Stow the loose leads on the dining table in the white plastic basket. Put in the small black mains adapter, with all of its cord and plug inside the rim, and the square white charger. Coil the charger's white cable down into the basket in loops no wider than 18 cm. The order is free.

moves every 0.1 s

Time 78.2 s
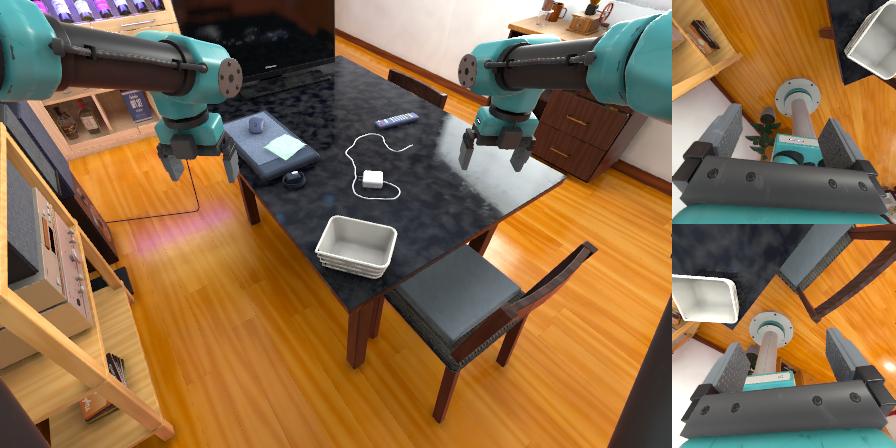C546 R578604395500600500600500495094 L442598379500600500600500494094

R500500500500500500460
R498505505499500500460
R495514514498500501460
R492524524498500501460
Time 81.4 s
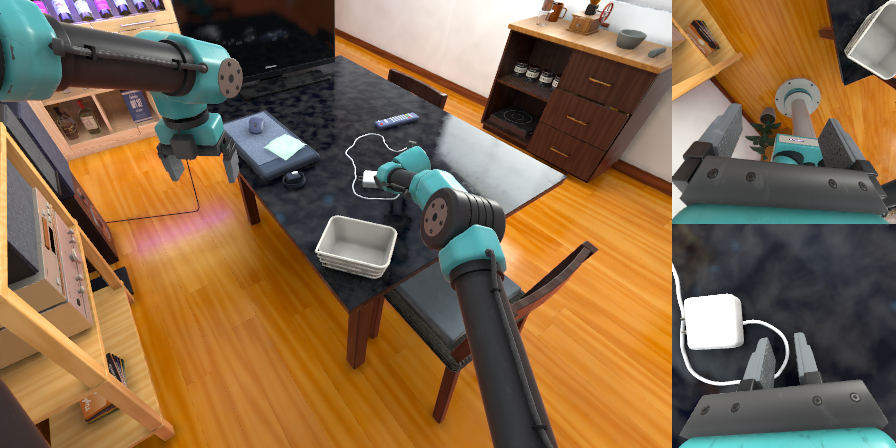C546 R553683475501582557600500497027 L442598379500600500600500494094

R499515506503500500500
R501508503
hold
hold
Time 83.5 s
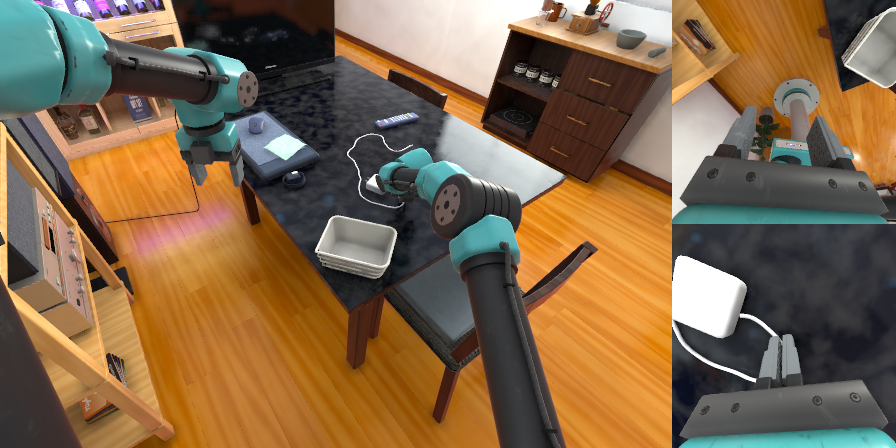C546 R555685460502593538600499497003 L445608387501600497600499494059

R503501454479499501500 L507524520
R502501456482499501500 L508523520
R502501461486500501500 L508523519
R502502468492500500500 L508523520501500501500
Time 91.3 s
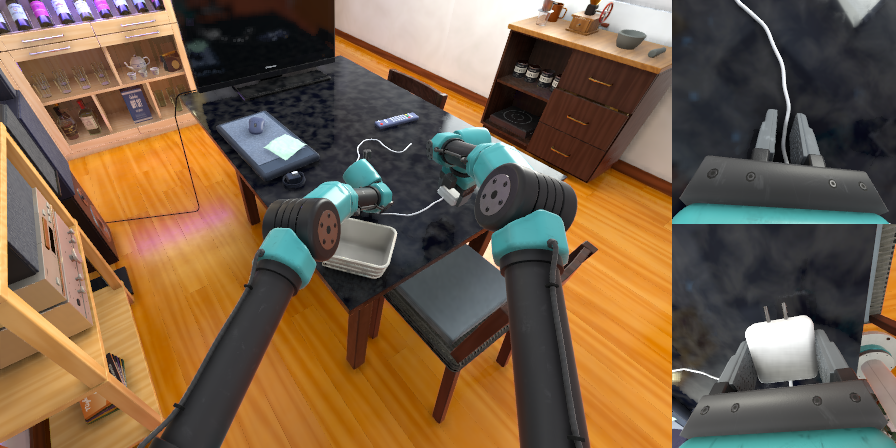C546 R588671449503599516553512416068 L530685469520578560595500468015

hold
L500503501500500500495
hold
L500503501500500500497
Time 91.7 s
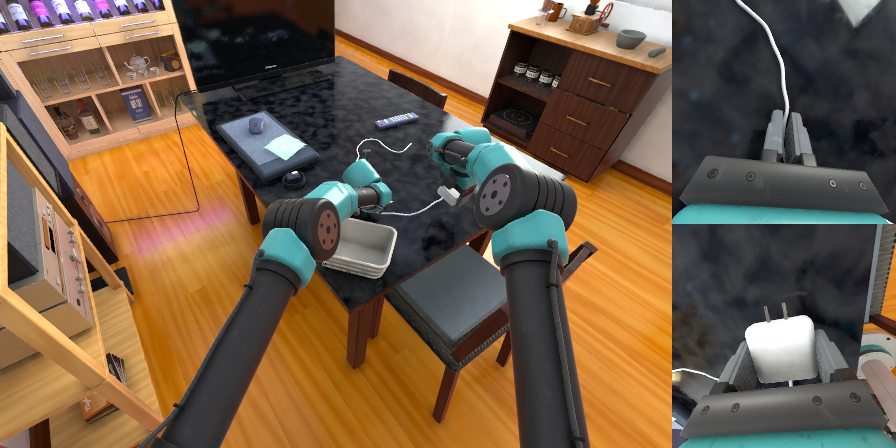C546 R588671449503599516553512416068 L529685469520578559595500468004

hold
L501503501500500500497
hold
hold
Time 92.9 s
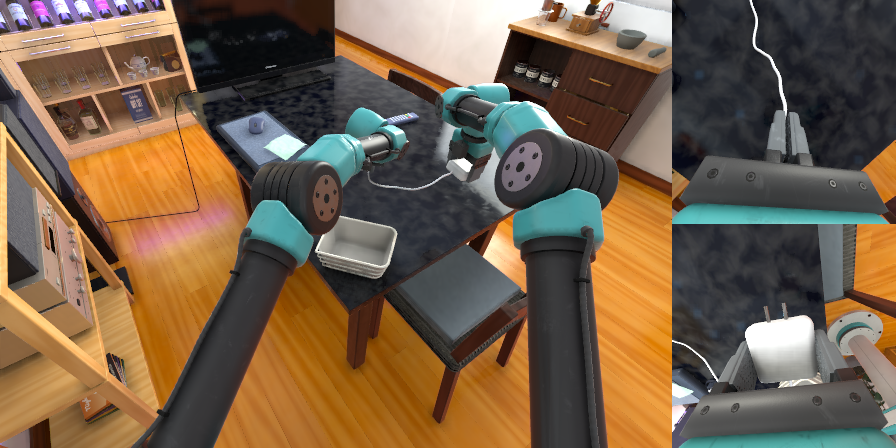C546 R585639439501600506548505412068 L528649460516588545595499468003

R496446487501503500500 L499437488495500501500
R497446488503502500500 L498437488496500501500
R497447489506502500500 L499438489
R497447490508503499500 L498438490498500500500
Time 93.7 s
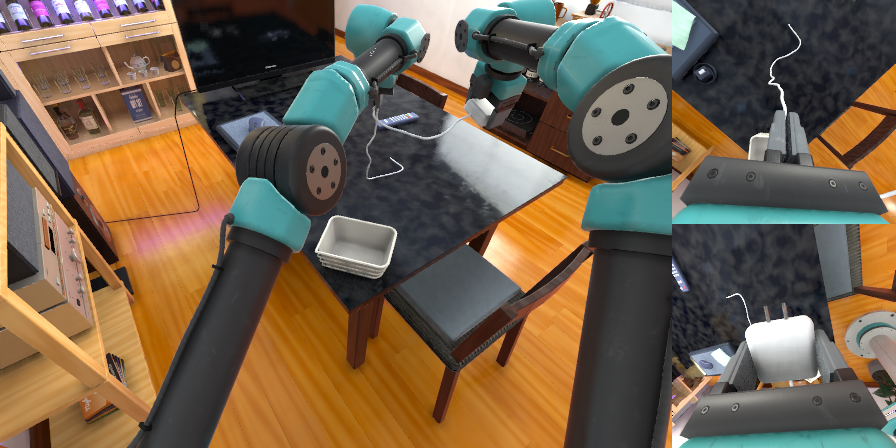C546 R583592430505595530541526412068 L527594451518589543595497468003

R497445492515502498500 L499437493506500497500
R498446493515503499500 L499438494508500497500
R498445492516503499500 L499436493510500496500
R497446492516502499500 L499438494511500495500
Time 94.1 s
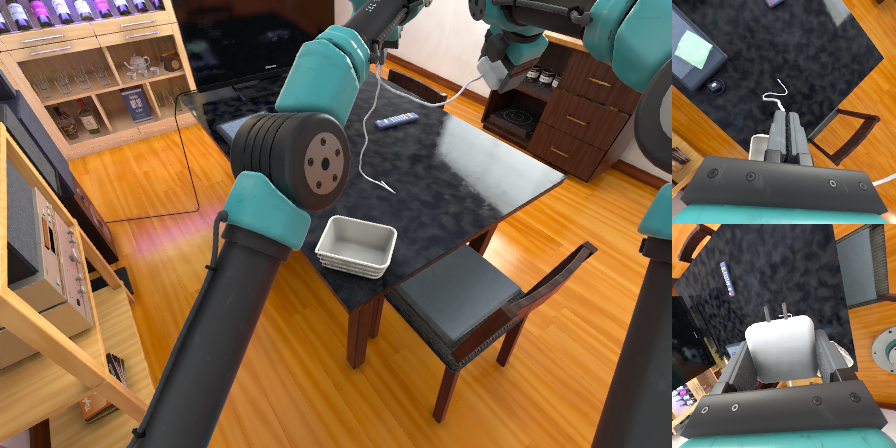C546 R582568427508586551538544419068 L527567448523581553594495467003

R497444490516502500500 L498435492512500494500
R496445489516502500500 L497436491513501495500
R493447484515503501500 L494438487513504499500
R489450478515504503500 L492441482512508503500
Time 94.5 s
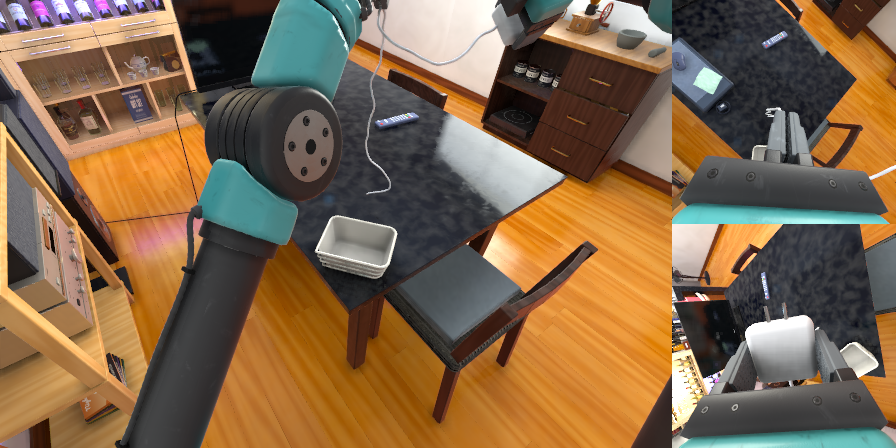C546 R579544421510572569535563430068 L525539443529569566593498462003

R483457467513505505500 L486450471506511509500
R477466457510505507500 L480460462500512513500
R477479456507504508500 L480473460498512513500
R479491461504503507500 L481486463497511512500
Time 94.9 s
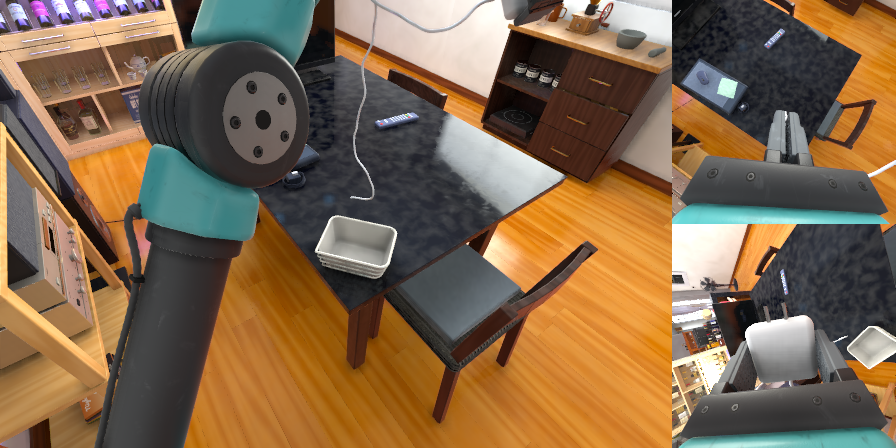C546 R570532403508562578523575438068 L517524427528573563583514447003

R479496461502502507500 L481490463498511512500
R478499459500503509500 L482494463500513513500
R476501454499504510500 L479495460503516515500
R477505457499504510500 L480499463504518515500
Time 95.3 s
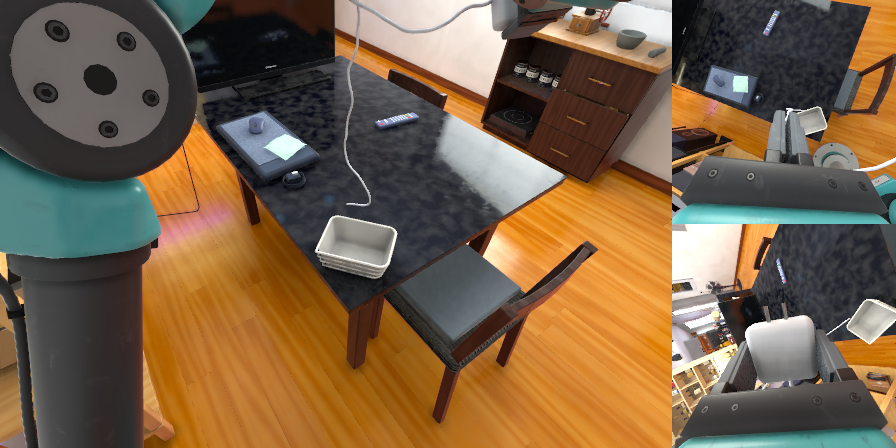C546 R560532385504562578510578438068 L508521411525577559565532431003

R481508463498504510500 L484502469503517514500
R484509470497503509500 L488504475502516513500
R487509476497503508500 L490506479501515512500
R491510485497503506500 L493508488500512510500
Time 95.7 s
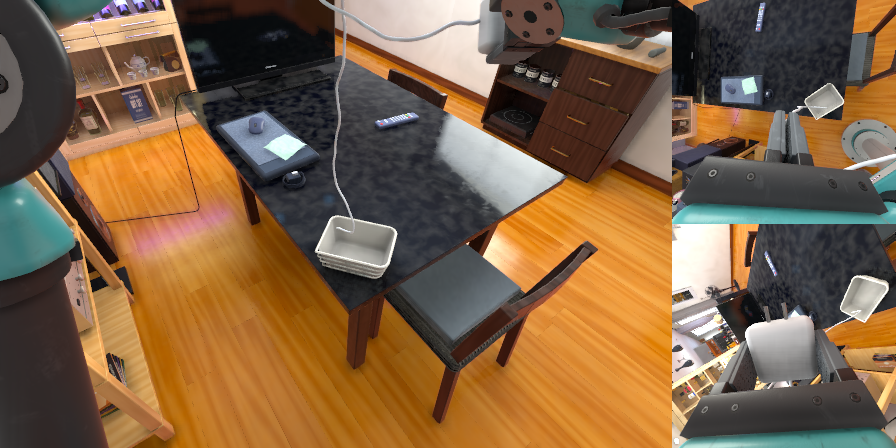C546 R554536373500565576497576435068 L503523401523580556540544420003

R495509490497503504500 L496507493500510508500
R497506496 L499504498500506505500
hold
R500499500
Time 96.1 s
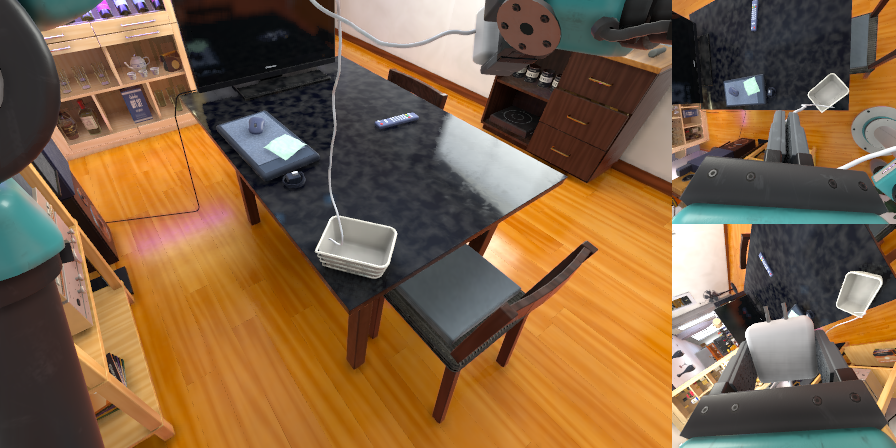C546 R553538371500567574494574433068 L502525399522581554532547417003

L500500500
hold
hold
hold
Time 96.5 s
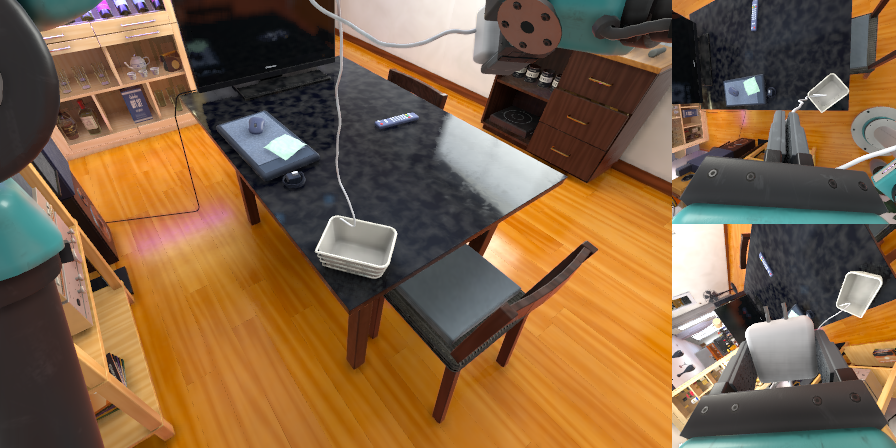C546 R553538371500567574494574433068 L502525399523581554532547417003

R500500500
hold
hold
hold
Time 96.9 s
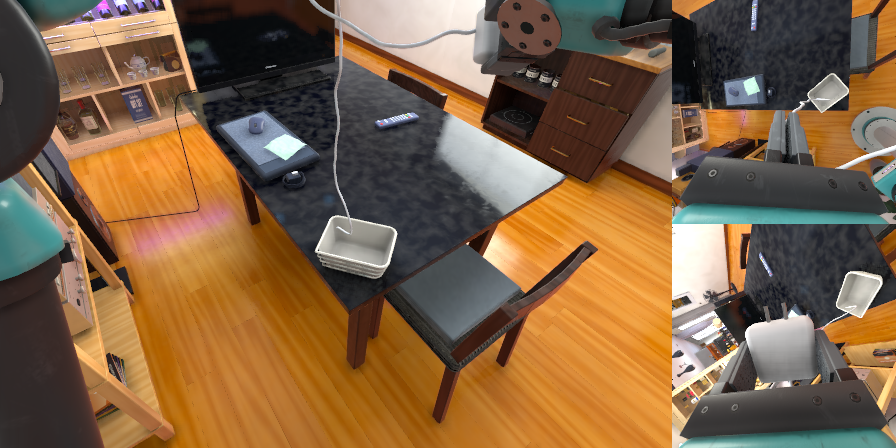C546 R553538371500567574494574433068 L502525399523581554532547417003

hold
hold
hold
hold
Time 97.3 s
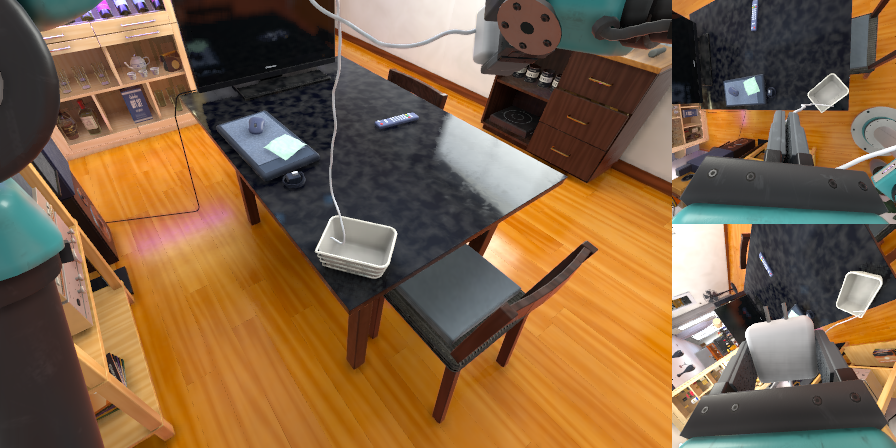C546 R553538371500567574494574433068 L502525399523581554532547417003

hold
hold
hold
hold
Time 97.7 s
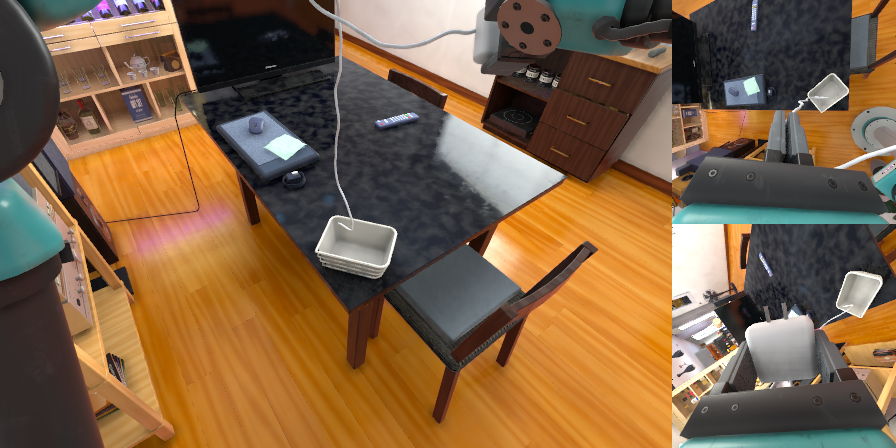C546 R553538371500567574494574433068 L502525399523581554532547417003

hold
hold
R512516503495500496500 L511517504498490492500
R523533506490499493500 L522534508495480486500
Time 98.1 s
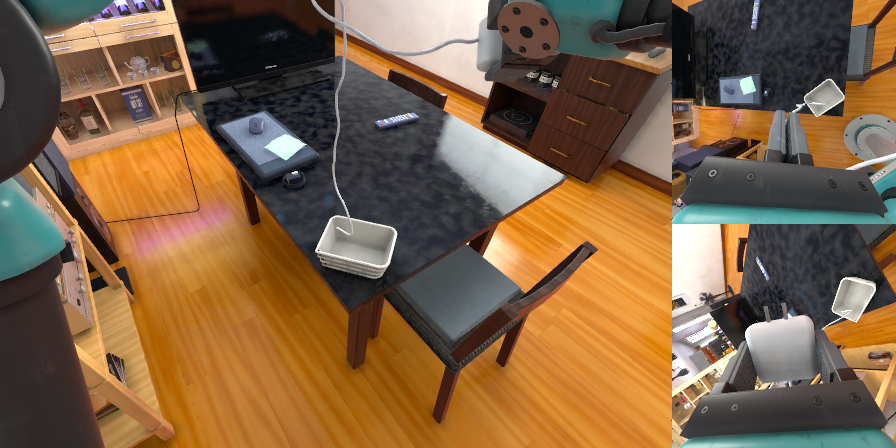C546 R556543372502570571497571430068 L506530401523580555544542420003

R525540507488499492500 L524541509493476486500
R521537504489499492500 L519538506492477489500
R518535504489498493500 L516538506491479491500
R515533505490497495500 L514537506490480493500
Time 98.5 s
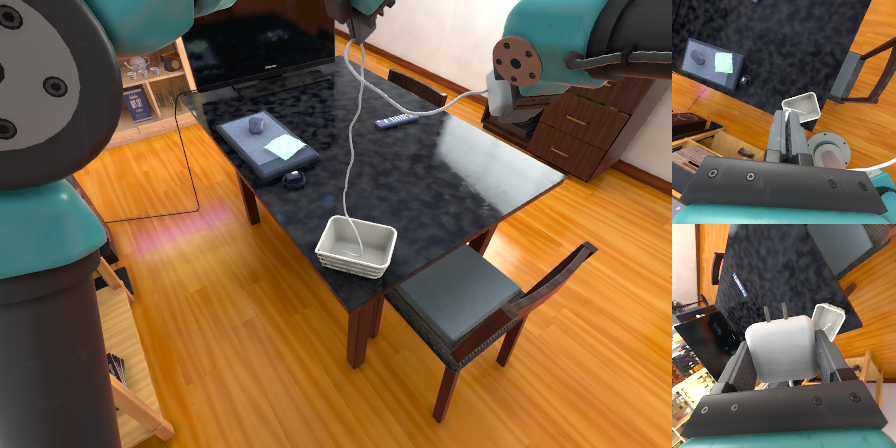C546 R565559374508581558506558419068 L514547404518584551573523436003

R512529505491497496500 L510533505489481495500
R511528507492497496500 L509532506488482495500
R508523508493497496500 L507528507488484495500
R508521510494496496500 L507525508489484494500
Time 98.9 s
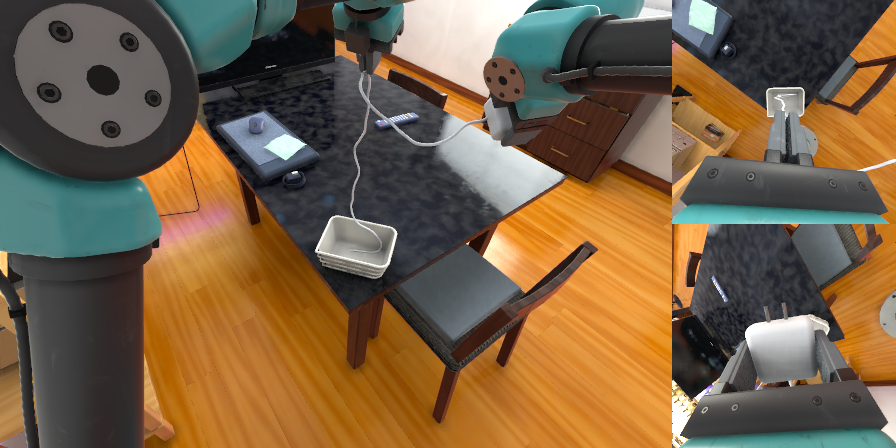C546 R569570377511587549513547413068 L518560406513591540589507455003

R507517512495496497500 L506522510490484494500
R506514515496496498500 L505519512490484493500
R505512516497496498500 L505518513490484492500
R505510516498496498500 L505516513491484491500
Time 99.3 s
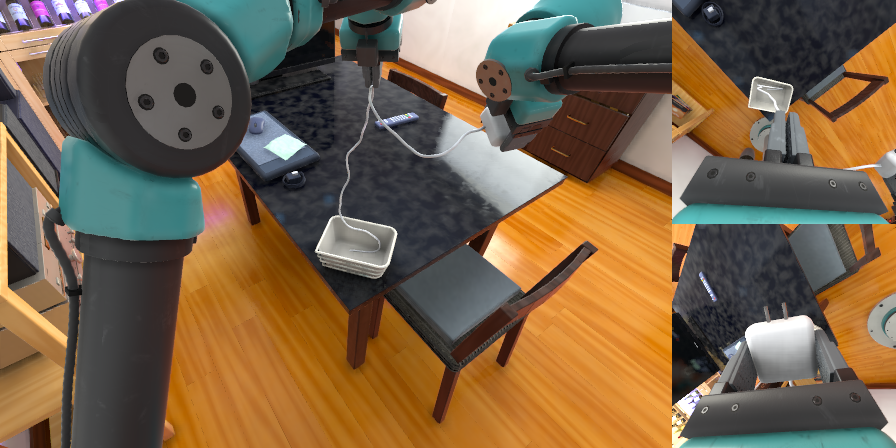C546 R572577384511589545520542411068 L520568411515594529597491478003

R503510517498496498500 L504516514491485491500
R502509518498496498500 L502516515490484490500
R501510516498496499500 L502517514490484489500
R500512516498496500500 L501520513490484489500
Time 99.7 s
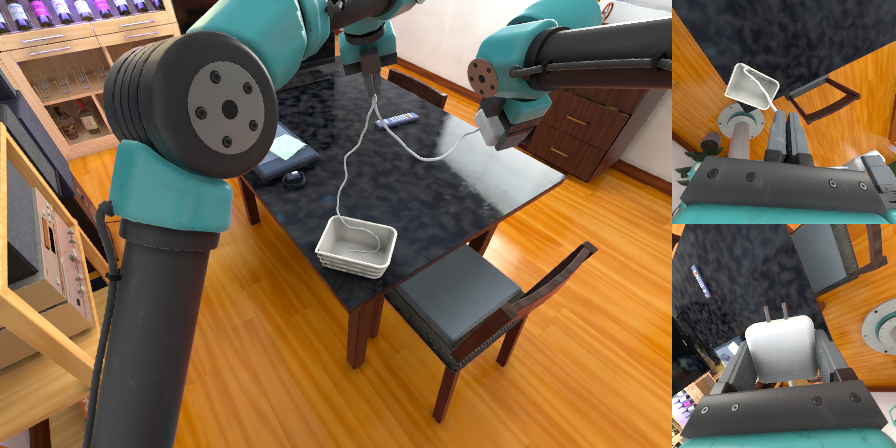C546 R573581391510590542527539412068 L521576418524595519597475505003

R499514514497495500500 L500521511490484488500
R498515513496495500500 L499523510490484488500
R497517512496495500500 L498525509490483488500
R497519510496495500500 L499528508490483488500
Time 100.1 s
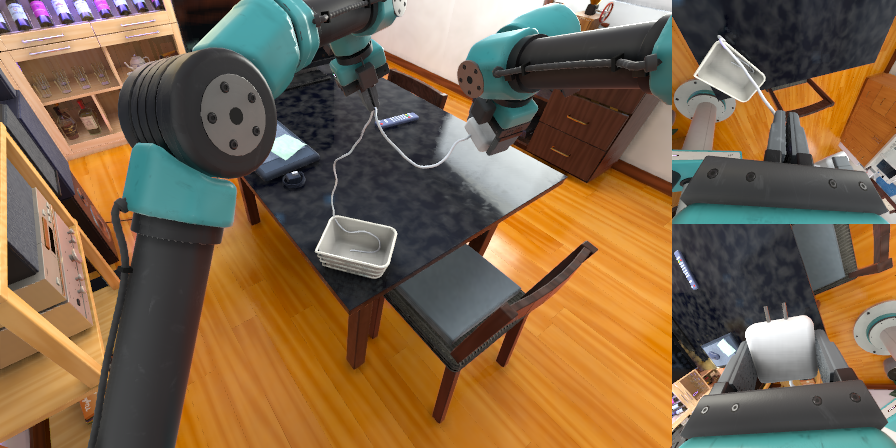C546 R572589397507592538533533412068 L521586422537592513586461533003

R497521508495495500500 L498529506491482488500
R496522507495496501500 L498530505491482489500
R496523505494496501500 L498531503491483490500
R497524503494495501500 L498535502491483490500
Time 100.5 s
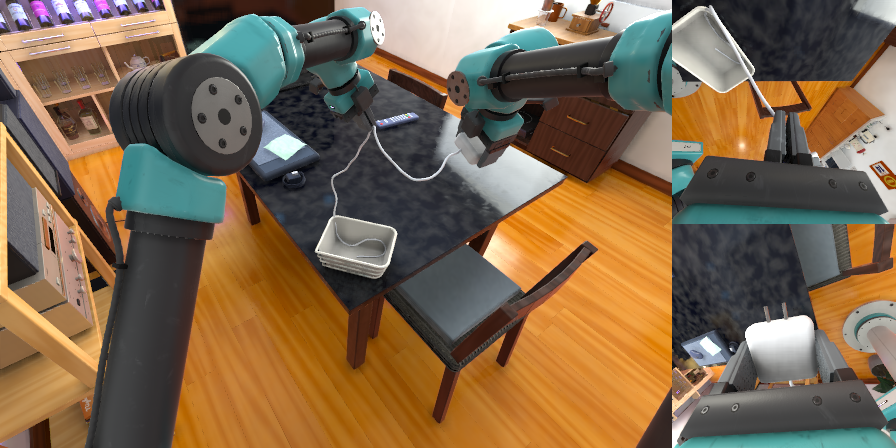C546 R570599399503595530539526412068 L520600424548587511567455560003

R498524501494495501500 L499535499491483491500
R499524499494495502500 L499536498491484493500
R499524497494495502500 L500536496491485494500
R500524496495494502500 L500538495491486494500
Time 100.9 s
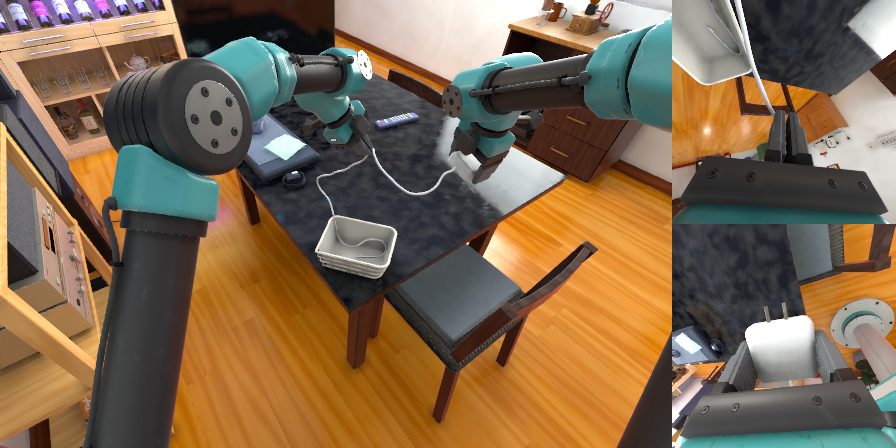C546 R570609399499598521546520413068 L520616423555583512545459579003

R499524495495494502500 L501538493492488495500
R499524493495495502500 L500538492492490497500
R498523491495495502500 L498538490493491498500
R497521491496494502500 L498536489494493499500
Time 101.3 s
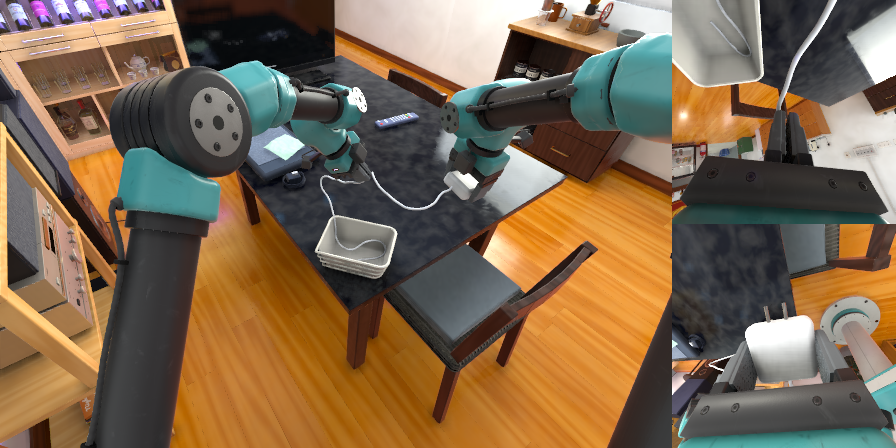C546 R569620396494599514552515416068 L519633419557581511530466589003

R495520489497494502500 L496536488494494500500
R494518488497494502500 L494535488495496502500
R492516488497494502500 L492536487496497504500
R490515488497494502500 L490535487497498506500
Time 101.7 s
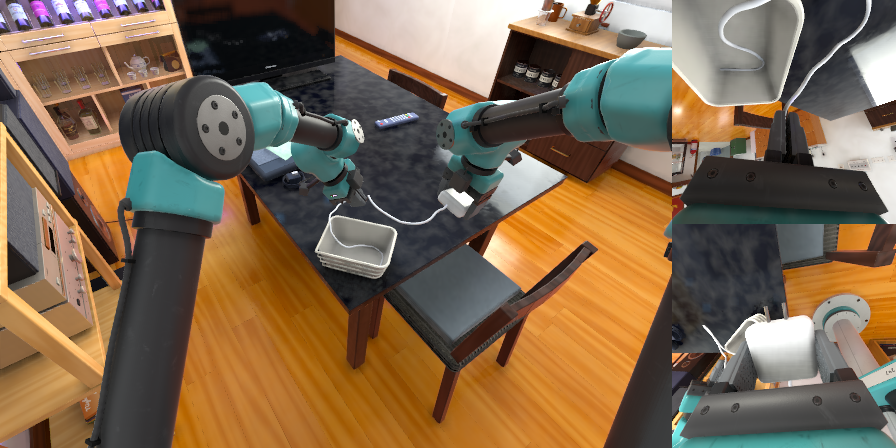C546 R566628391490599509559513421068 L517648414553584509526474593003

R488514488497493502500 L488535487498499508500
R487515489497493503500 L488535488499499508500
R488515491497494503500 L488537491500498509500
R488517493497493502500 L487539494500498509500
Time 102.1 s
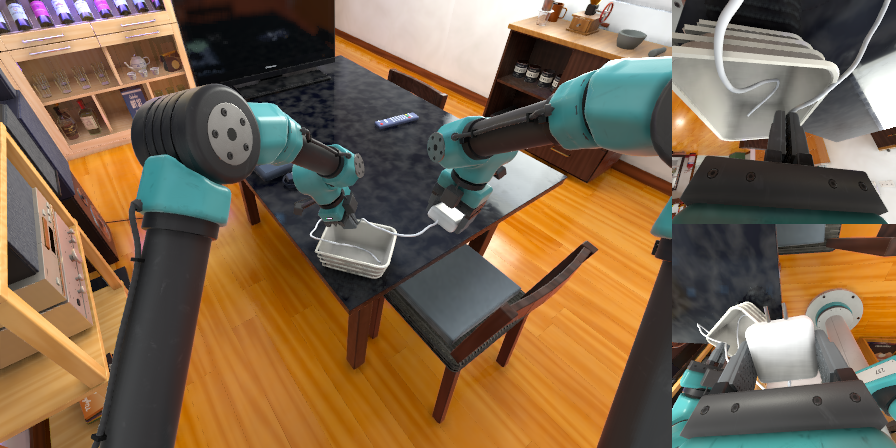C546 R561635386486599503567512426068 L511664409542590509527479594003

R488519497497492502500 L488542498500497509500
R489520500497493502500 L489542500500496508500
R494512500498496501500 L494527500501498505500
L498508501
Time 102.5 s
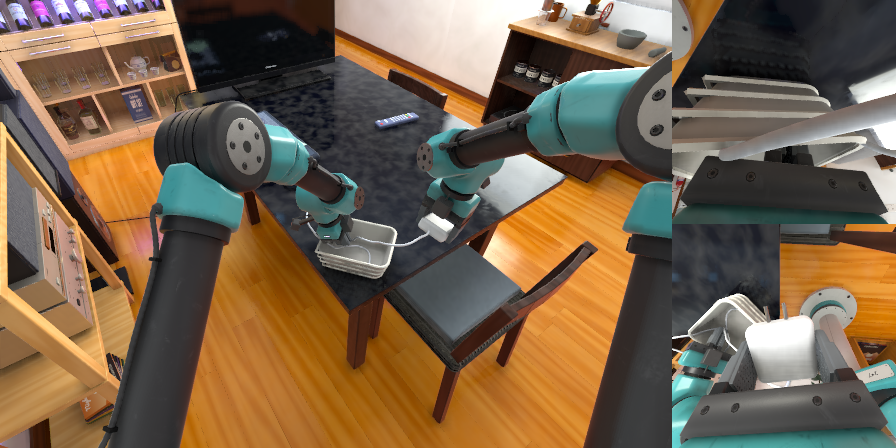C546 R557641386484599499572511432068 L508678409533594510526481595003

hold
R500500500
hold
hold
hold
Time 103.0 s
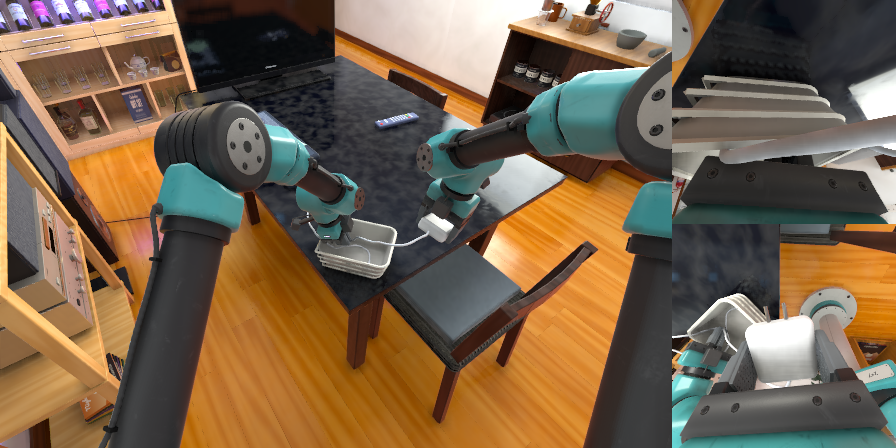C546 R557641386484599499572511432068 L508678409533594510526480595003

hold
hold
hold
R502497498500503498500 L501489499501505499500
R505494497500506497500 L502477497502512499500
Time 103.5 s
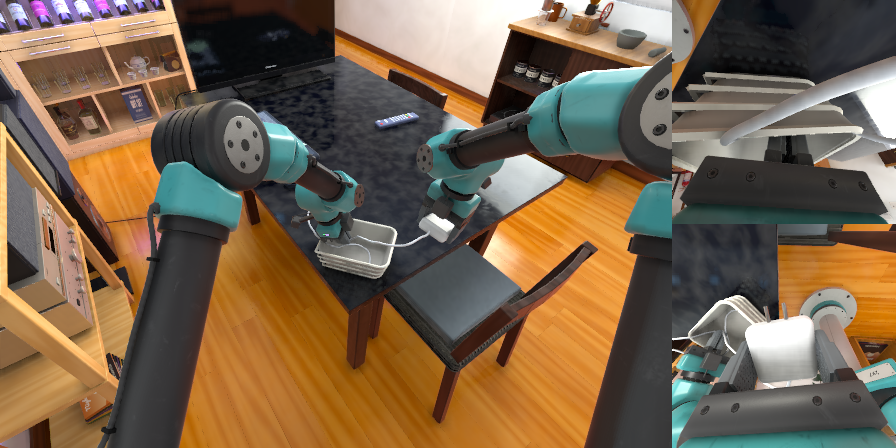C546 R558641385486599499570509430068 L508675409534593510531479593003

R505489495501507496500 L503468496503518499500
R505486494501508496500 L503465495502521499500
R504481493502508497500 L502462494502524499500
R504479493502507497500 L502460494502528499500
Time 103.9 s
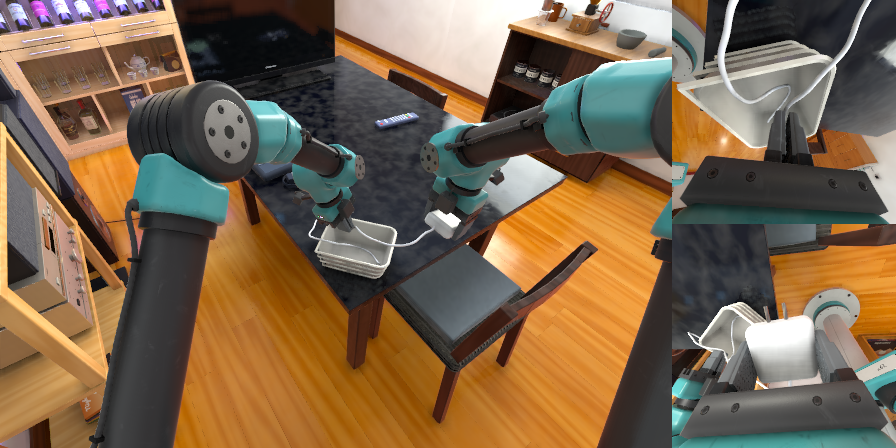C546 R560634382491600503562508422068 L509659406537593501559475577003

R503476492502507497500 L502457493501530499500
R503475492502507498500 L502456492500531499500
R503473492502507498500 L501454493500532499500
R503473492503507498500 L501456493499532500500
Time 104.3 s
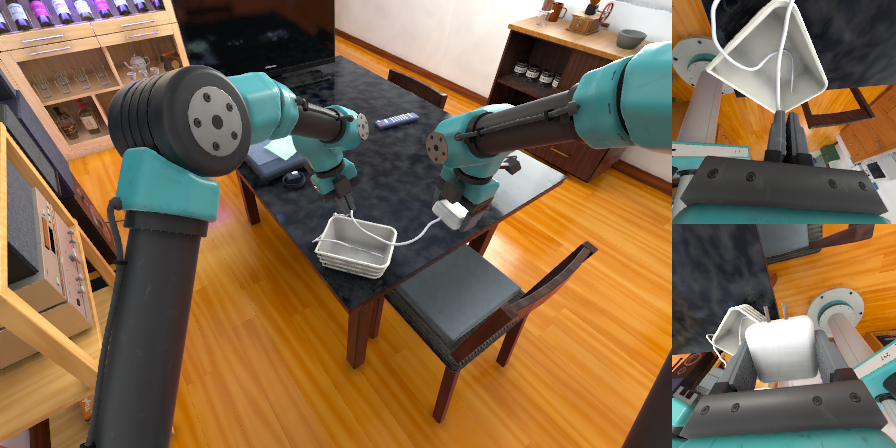C546 R561623379495600507554508416068 L510640403535592485587474541003

R502472492504508498500 L500455493499533501500
R502472493505508499500 L500455493499533501500
R502471493505507499500 L499455493498532502500
R502470493506507499500 L499456494499532503500
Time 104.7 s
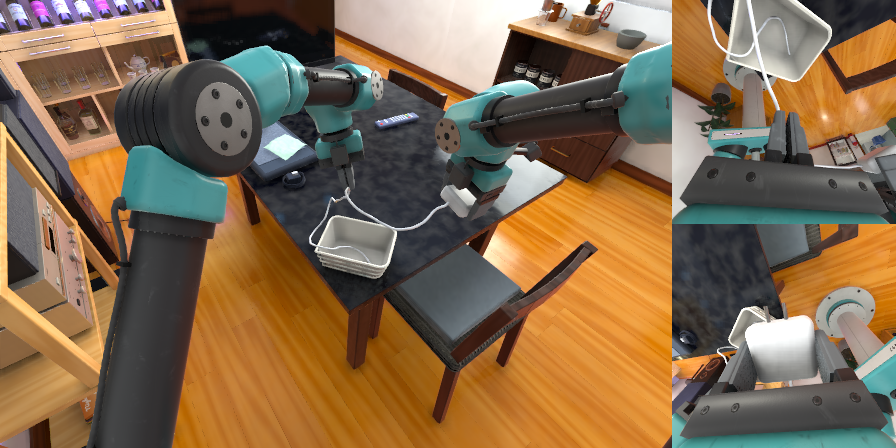C546 R562611376498599515544514411068 L509620400521593469597476496003

R502470494506507499500 L499457495499531504500
R502470495507507500500 L499456496500531505500
R501470495508507500500 L498457497502530505500
R501467495508507500500 L498455497503530506500
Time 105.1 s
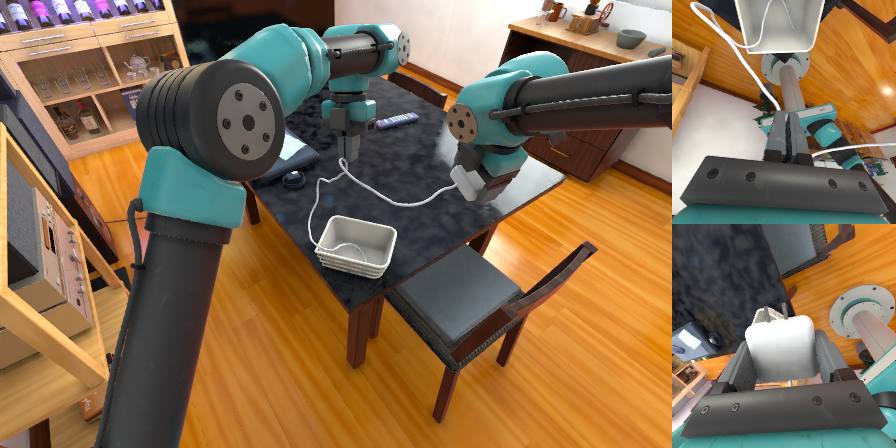C546 R563597373501597526534524409068 L509601398499594466586483452003

R500466496509506501500 L498455499505528507500
R500465496510506501500 L498455500507527508500
R501465496510507501500 L498455501508526509500
R500464497510506502500 L499455502509525509500
